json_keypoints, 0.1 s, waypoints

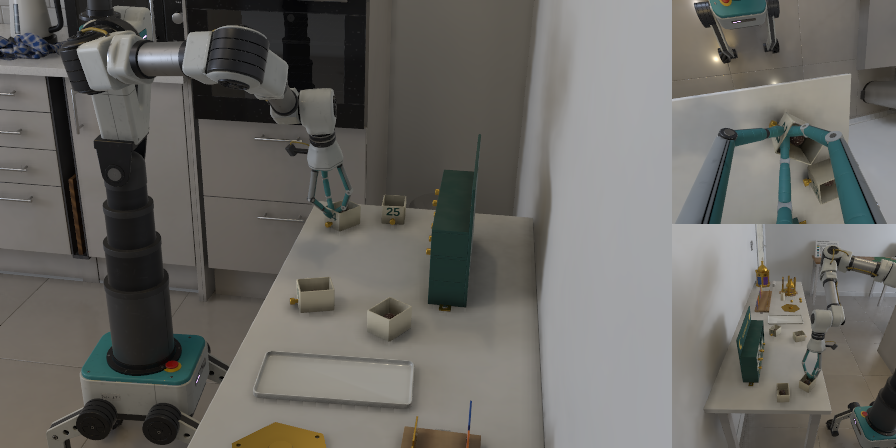R 505 -9 41, 7 23 -97, 67 71 22, 0, tips 0 -6 198, 3 4 199, -3 4 199. Base. Camera 695 -1852 879, -9 90 -42, 100 10 0
{"arm": {"points": [495.9, -36.0, 157.5, 498.1, -15.7, 38.8, 511.6, -1.6, 43.2], "thumb": [0.0, -5.6, 197.7], "index": [3.2, 3.7, 198.8], "middle": [-3.3, 3.7, 199.2]}, "base": [0.0, 0.0, 0.000]}

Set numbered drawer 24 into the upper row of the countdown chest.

{"arm": {"points": [496.1, -35.6, 167.5, 470.3, -43.8, 40.2, 538.3, 27.4, 61.6], "thumb": [0.0, 35.9, 174.2], "index": [-45.4, -26.1, 161.6], "middle": [45.6, -26.1, 160.8]}, "base": [-0.4, -0.1, 0.000]}
